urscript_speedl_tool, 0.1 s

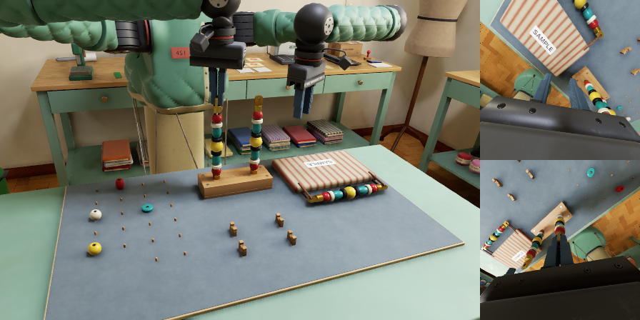R -40 251 745, 0 100 0, -99 0 14, 4. L 170 306 837, 0 100 0, -59 0 -81, 34. Camera 500, 2 48 88, 100 -4 0

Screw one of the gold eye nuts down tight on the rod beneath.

speedl(in_tool([0.002, 0.001, 0.010, -0.01, -0.01, 0.96]), a=5) # right
rq_move(246) # right
speedl(in_tool([0.000, 0.000, 0.000, 0.00, 0.00, 0.00]), a=5) # left
rq_move(175) # left
